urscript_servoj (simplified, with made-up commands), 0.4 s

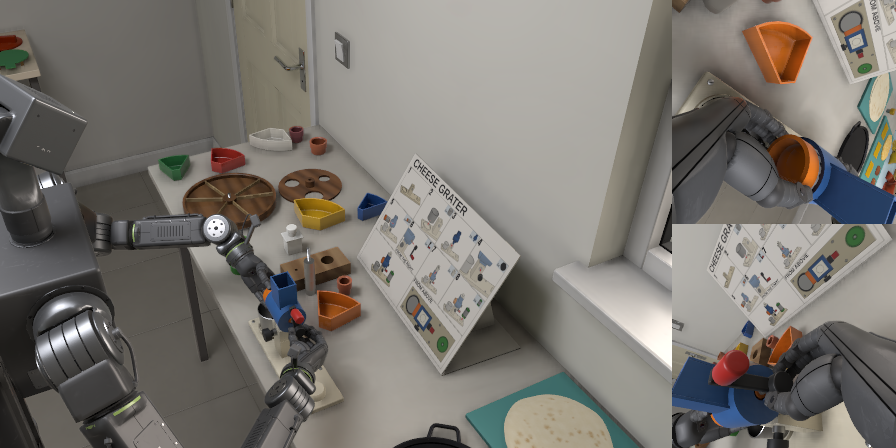R joints 16 40 -46 105 87 -13 56, 470 -22 131, -1 100 0, 94 1 -35, 17, tips 12 25 104, 18 54 105, 4 55 105, -10 50 103, -23 51 92. L joints 12 42 -26 105 88 -52 90, 472 104 131, 1 -100 3, -50 2 87, 48, tips 12 -8 105, 17 -67 105, 3 -69 105, -10 -63 103, -23 -64 92. Torso joints 829. Base. Camera 103 -1000 1151, 34 73 -59, 90 -43 -2
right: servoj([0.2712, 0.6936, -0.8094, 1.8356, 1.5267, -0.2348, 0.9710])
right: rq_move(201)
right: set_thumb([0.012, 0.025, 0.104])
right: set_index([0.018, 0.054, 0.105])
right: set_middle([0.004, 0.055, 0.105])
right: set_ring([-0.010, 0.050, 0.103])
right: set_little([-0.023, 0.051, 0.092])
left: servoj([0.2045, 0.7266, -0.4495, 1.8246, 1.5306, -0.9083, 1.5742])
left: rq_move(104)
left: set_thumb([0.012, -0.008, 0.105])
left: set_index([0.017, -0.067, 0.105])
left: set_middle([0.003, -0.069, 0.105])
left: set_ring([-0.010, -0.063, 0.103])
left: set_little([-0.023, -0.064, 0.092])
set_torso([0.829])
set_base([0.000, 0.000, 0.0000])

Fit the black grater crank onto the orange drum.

right: servoj([0.2604, 0.6684, -0.8071, 1.8443, 1.3964, -0.2225, 1.0921])
right: rq_move(251)
right: set_thumb([0.014, 0.040, 0.100])
right: set_index([0.017, 0.045, 0.103])
right: set_middle([0.004, 0.049, 0.103])
right: set_ring([-0.010, 0.049, 0.102])
right: set_little([-0.023, 0.052, 0.092])
left: servoj([0.2040, 0.7265, -0.4488, 1.8246, 1.5317, -0.9083, 1.5731])
left: rq_move(150)
left: set_thumb([0.014, -0.039, 0.099])
left: set_index([0.016, -0.050, 0.102])
left: set_middle([0.004, -0.057, 0.102])
left: set_ring([-0.010, -0.061, 0.103])
left: set_little([-0.023, -0.063, 0.092])
set_base([0.000, 0.000, -0.0001])
